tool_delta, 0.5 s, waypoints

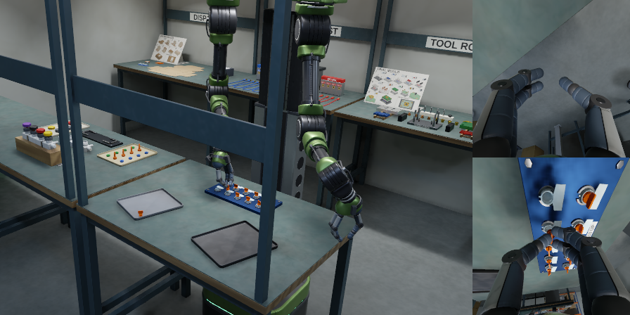R -7 843 1801, 26 96 -5, 54 -10 84, 0, tips 0 -7 145, 12 9 147, -12 7 146. L 406 815 1359, 0 100 0, 98 0 20, 24, tips 0 21 145, 12 -20 147, -12 -20 146. Base. Camera 1727, 2 37 93, 100 -4 0

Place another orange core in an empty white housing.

R504496510500500489500t500505498i500496498m500496498 L500500500500500500499t500499500i500499500m500500500 B500500500
